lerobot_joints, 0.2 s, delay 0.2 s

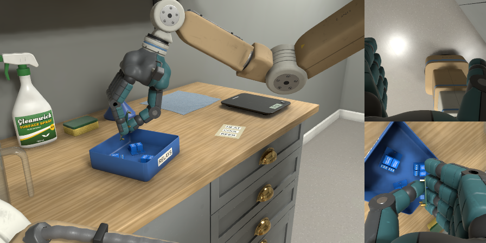R joints 34 35 88 41 -94 -5, 658 -360 115, 41 13 -90, 87 24 43, 0, tips 0 -15 179, 43 9 183, 14 9 183, -14 9 183, -43 9 183. L joints 48 12 54 14 -100 97, 653 241 -12, 0 0 -100, 0 -100 0, 156, tips 0 97 180, 43 -93 183, 14 -93 183, -14 -93 183, -43 -93 183. Torso joints 590. Camera 533 357 382, -2 -93 -36, -100 3 -3
{"right_j1.pos": 33.9, "right_j2.pos": 35.1, "right_j3.pos": 87.7, "right_j4.pos": 40.5, "right_j5.pos": -94.3, "right_j6.pos": -5.1, "right_grip.pos": 0, "right_thumb_x.pos": 0.0, "right_thumb_y.pos": -14.6, "right_thumb_z.pos": 179.1, "right_index_x.pos": 42.7, "right_index_y.pos": 9.3, "right_index_z.pos": 182.9, "right_middle_x.pos": 14.2, "right_middle_y.pos": 9.3, "right_middle_z.pos": 182.9, "right_ring_x.pos": -14.2, "right_ring_y.pos": 9.3, "right_ring_z.pos": 182.9, "right_little_x.pos": -42.7, "right_little_y.pos": 9.3, "right_little_z.pos": 182.9, "left_j1.pos": 48.4, "left_j2.pos": 12.1, "left_j3.pos": 54.0, "left_j4.pos": 13.9, "left_j5.pos": -100.4, "left_j6.pos": 96.7, "left_grip.pos": 100, "left_thumb_x.pos": 0.0, "left_thumb_y.pos": 96.6, "left_thumb_z.pos": 180.2, "left_index_x.pos": 42.7, "left_index_y.pos": -93.4, "left_index_z.pos": 183.4, "left_middle_x.pos": 14.2, "left_middle_y.pos": -93.4, "left_middle_z.pos": 183.4, "left_ring_x.pos": -14.2, "left_ring_y.pos": -93.4, "left_ring_z.pos": 183.4, "left_little_x.pos": -42.7, "left_little_y.pos": -93.4, "left_little_z.pos": 183.4, "t1.pos": 590.3}

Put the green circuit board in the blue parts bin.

{"right_j1.pos": 33.5, "right_j2.pos": 34.5, "right_j3.pos": 86.7, "right_j4.pos": 39.8, "right_j5.pos": -92.9, "right_j6.pos": -5.8, "right_grip.pos": 0, "right_thumb_x.pos": 0.0, "right_thumb_y.pos": -12.5, "right_thumb_z.pos": 178.9, "right_index_x.pos": 42.7, "right_index_y.pos": 8.2, "right_index_z.pos": 182.3, "right_middle_x.pos": 14.2, "right_middle_y.pos": 7.3, "right_middle_z.pos": 182.0, "right_ring_x.pos": -14.2, "right_ring_y.pos": 7.2, "right_ring_z.pos": 181.9, "right_little_x.pos": -42.7, "right_little_y.pos": 7.3, "right_little_z.pos": 182.0, "left_j1.pos": 48.5, "left_j2.pos": 12.1, "left_j3.pos": 53.8, "left_j4.pos": 13.9, "left_j5.pos": -100.3, "left_j6.pos": 96.7, "left_grip.pos": 100, "left_thumb_x.pos": 0.0, "left_thumb_y.pos": 96.6, "left_thumb_z.pos": 180.2, "left_index_x.pos": 42.7, "left_index_y.pos": -93.4, "left_index_z.pos": 183.4, "left_middle_x.pos": 14.2, "left_middle_y.pos": -93.4, "left_middle_z.pos": 183.4, "left_ring_x.pos": -14.2, "left_ring_y.pos": -93.4, "left_ring_z.pos": 183.4, "left_little_x.pos": -42.7, "left_little_y.pos": -93.4, "left_little_z.pos": 183.4, "t1.pos": 590.3}
